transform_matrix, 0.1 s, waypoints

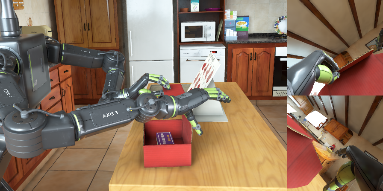R 667 -243 205, 68 24 -69, 60 34 72, 96, tips 15 -12 123, 21 106 124, 4 106 125, -13 107 122, -28 104 102. L 556 -17 230, 97 -7 -23, -23 1 -97, 0, tips 15 -39 124, 20 -52 124, 4 -52 125, -13 -52 122, -28 -53 110. Base. Camera 478 -1135 518, 0 96 -27, 100 -1 -4
right matrix: -0.409 0.605 0.684 0.667 0.908 0.344 0.239 -0.243 -0.091 0.718 -0.690 0.205; gripper: 0.096; thumb: 0.015 -0.012 0.123; index: 0.021 0.106 0.124; middle: 0.004 0.106 0.125; ring: -0.013 0.107 0.122; little: -0.028 0.104 0.102
left matrix: -0.067 -0.234 0.970 0.556 -0.998 0.008 -0.067 -0.017 0.008 -0.972 -0.234 0.230; gripper: 0.000; thumb: 0.015 -0.039 0.124; index: 0.020 -0.052 0.124; middle: 0.004 -0.052 0.125; ring: -0.013 -0.052 0.122; little: -0.028 -0.053 0.110
base: 0.000 0.000 0.000

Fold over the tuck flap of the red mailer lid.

right matrix: -0.409 0.605 0.683 0.668 0.908 0.345 0.239 -0.243 -0.091 0.718 -0.690 0.204; ring: -0.013 0.106 0.122; little: -0.028 0.104 0.103
left matrix: -0.063 -0.123 0.990 0.558 -0.998 0.007 -0.062 -0.017 0.001 -0.992 -0.124 0.212; thumb: 0.017 -0.056 0.117; index: 0.020 -0.044 0.121; middle: 0.005 -0.047 0.123; ring: -0.013 -0.048 0.120; little: -0.027 -0.051 0.109
